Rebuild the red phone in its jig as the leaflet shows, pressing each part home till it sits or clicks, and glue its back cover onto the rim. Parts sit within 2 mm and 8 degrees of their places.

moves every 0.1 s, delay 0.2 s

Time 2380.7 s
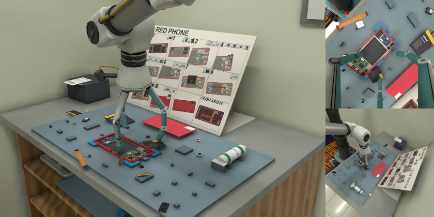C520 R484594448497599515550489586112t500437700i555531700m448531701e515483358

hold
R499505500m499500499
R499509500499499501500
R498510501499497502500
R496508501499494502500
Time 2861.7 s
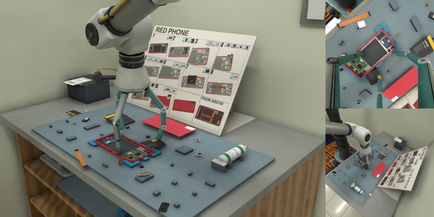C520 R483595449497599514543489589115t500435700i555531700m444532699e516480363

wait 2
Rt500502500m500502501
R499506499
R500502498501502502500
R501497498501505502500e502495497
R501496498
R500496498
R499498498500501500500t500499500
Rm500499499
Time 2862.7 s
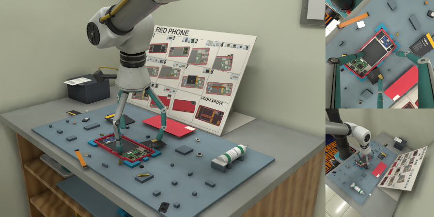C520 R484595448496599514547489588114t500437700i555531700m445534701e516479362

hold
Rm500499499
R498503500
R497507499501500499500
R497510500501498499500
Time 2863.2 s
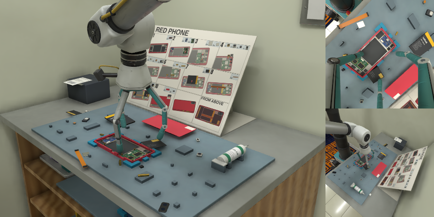C520 R484594448496599514548489587115t500436700i555531700m445533700e516479362

R496509500500495500500
R496507501500494500500
R497507501500496500500
hold
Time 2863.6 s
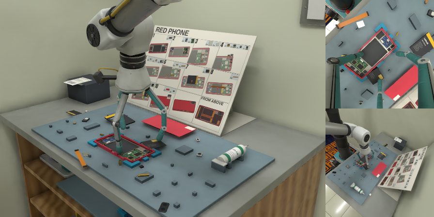C520 R484595448496599515546489588115t500436700i555531700m445532700e516480362

hold
hold
hold
hold
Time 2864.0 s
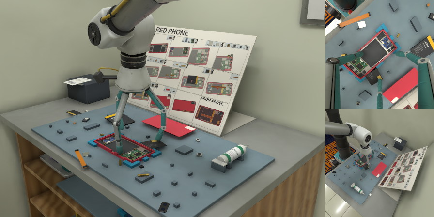C520 R483596449495599513543490590115t500436699i555531700m445532699e516479364

Rm499500501
hold
hold
hold
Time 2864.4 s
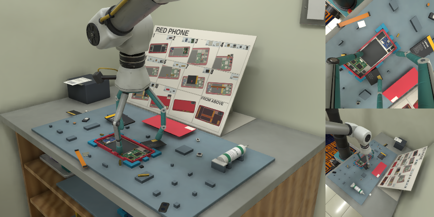C520 R483595449496599514543489590115t500435699i555531700m445532699e516480364

hold
hold
Rm498500501
Rt500502500
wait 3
R499504498501501502500m498501502
R501498497501504502500t500503501
R501496497501506501500
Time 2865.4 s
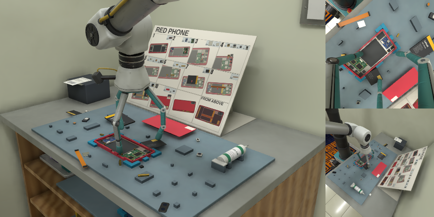C520 R483595449497599514543489590115t500435699i555531700m445532699e516480363

R501496497m496500500
Rt500499500
Rm500499499
Rt500498499m502500499
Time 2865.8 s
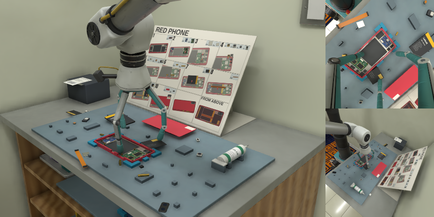C520 R484594448497599515547489587115t500438700i555531700m443533701e516480361

Rm502500499
R498501500
R498505500
R497509500500499500500
R497510500500497500500
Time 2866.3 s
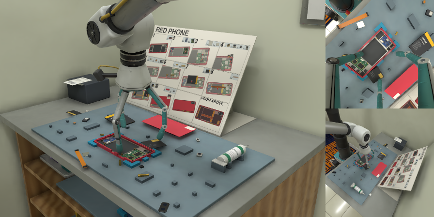C520 R484594448496599515548488587115t500436699i555531700m445532700e516479361

R496508501500494500500
Rt500500501
hold
hold
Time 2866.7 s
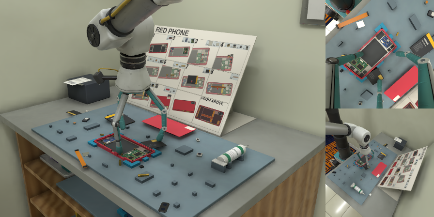C520 R483596448496599515546489588115t500436699i555531700m444532699e516480362

hold
hold
Rt500501501
hold
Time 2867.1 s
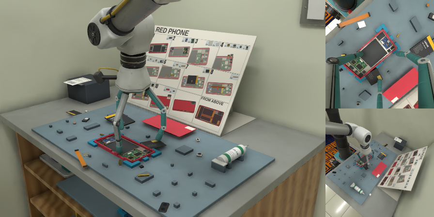C520 R483596449495599514543490590116t500435699i555531700m444532699e516480363

hold
Rm500500501
Rt500502500
hold
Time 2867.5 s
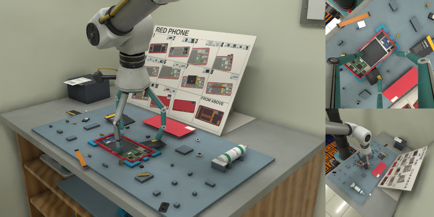C520 R483595449496599514543489589116t500435700i555531700m444532699e516480363

hold
hold
Rt500503501m500500502
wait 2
R499507498500499502500t500503500
hold
R500502498500502502500t500503500
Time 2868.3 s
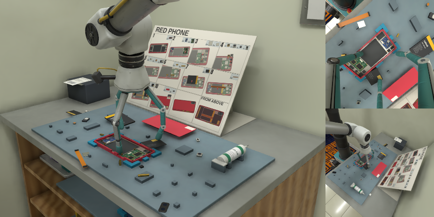C520 R483595449497599514543488589115t500435700i555531700m445532700e516480363

R501497497501505501500
R501496497501506501500
Rm498499500
Rt500498500m499499499
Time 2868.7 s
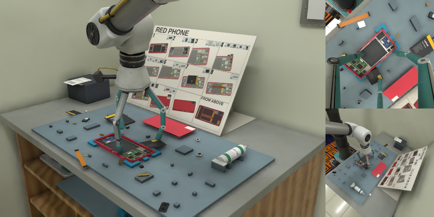C520 R483595448496599514545489589113t500438700i555531700m446533701e516480363

hold
R498500500m500500499
hold
R498502499
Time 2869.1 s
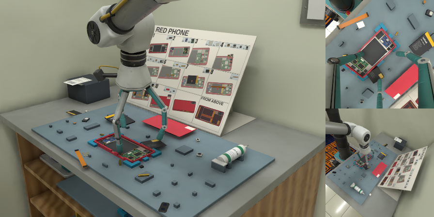C520 R484594448496599515548489587114t500437700i555531700m444532700e516480361

R498507499500500499500
R497510500500498499500
R496509501500495500500
R496506502500494500500
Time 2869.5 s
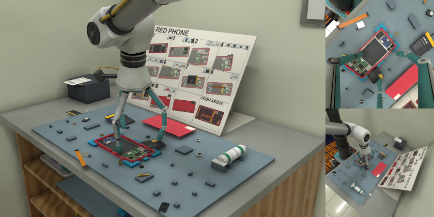C520 R484595448496599515548489587115t500436700i555531700m444532700e516480361

R497506501m501501500e500498507
Re500499504
hold
hold
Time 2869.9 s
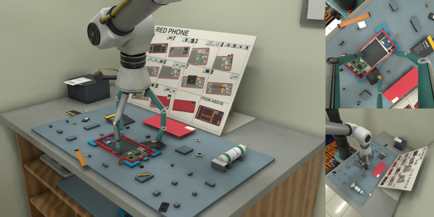C520 R483596448495599513543490590115t500436699i555531700m444532699e516480363

hold
Rm501501501
hold
R499506499501499501500
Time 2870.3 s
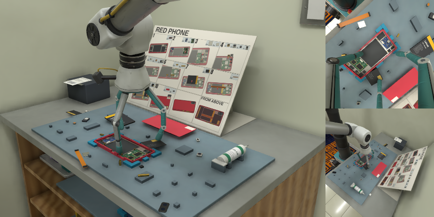C520 R483595449496599514543489589116t500435699i555531700m444531699e516479364

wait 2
Rt500502501
Rm502502502
Rt500503500
hold
Rm502503501
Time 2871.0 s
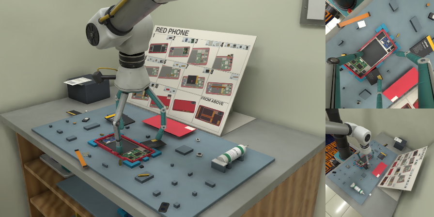C520 R483595449496599514543489590116t500435700i555531700m444531699e516479363

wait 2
R499504498500501501500
R500499498500504501500t500503501
R501496498501505501500m501503501
R500496498m500502500
R499497498t500498500m499501500
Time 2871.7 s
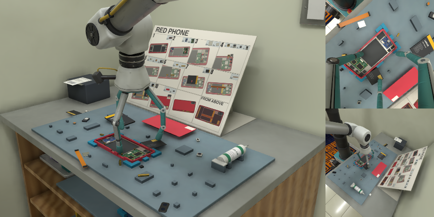C520 R483595448497599514545489589114t500437699i555531700m446533700e516479363

Rm499498499
hold
Rm499498499
hold
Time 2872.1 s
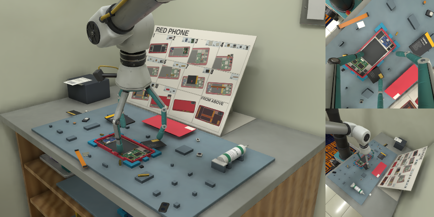C520 R484594448496599515548489587114t500437700i555531700m446534700e516479361

R498505499
R498509499
R497510500500497500500
R496508501500495500500
R496507501500495500500
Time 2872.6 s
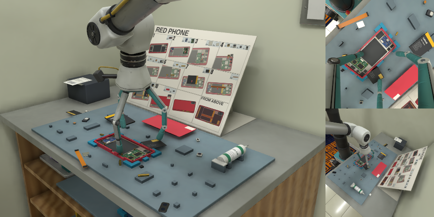C520 R484595448496599515548489587114t500436700i555531700m445532699e516480361

hold
Rt500499500
hold
hold
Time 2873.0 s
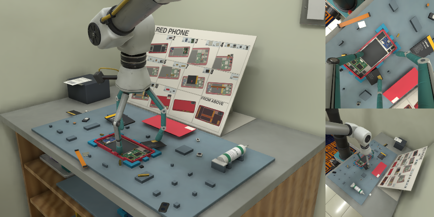C520 R483596449495599513543490590115t500436699i555531700m444532699e516480363

Rm500501501
hold
hold
hold
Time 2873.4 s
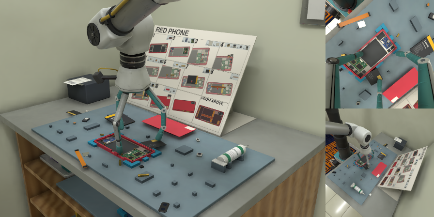C520 R483596449496599514543489590115t500435699i555531700m444531699e516480363

hold
Rt500501501
Rm500502502
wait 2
Rt500501500
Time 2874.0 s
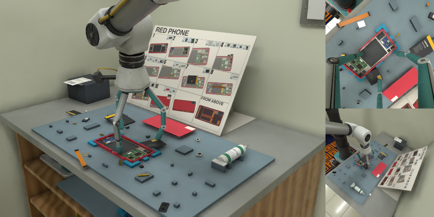C520 R483595449497599514543489589115t500435700i555531700m445531699e516480363

hold
hold
Rt500502500
Rm499502501
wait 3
Rt500502501m499502500
hold
hold
R500500498501502502500
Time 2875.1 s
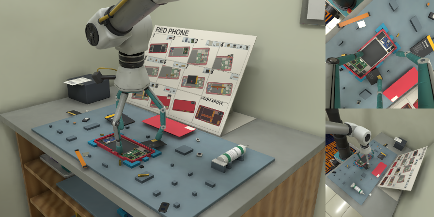C520 R483595449497599514543489589115t500436699i555531700m445532699e516480363

R501495497501504502500m499502501
R501494498501504501500
R499496498t500499500
R498499499500501500500m500499500
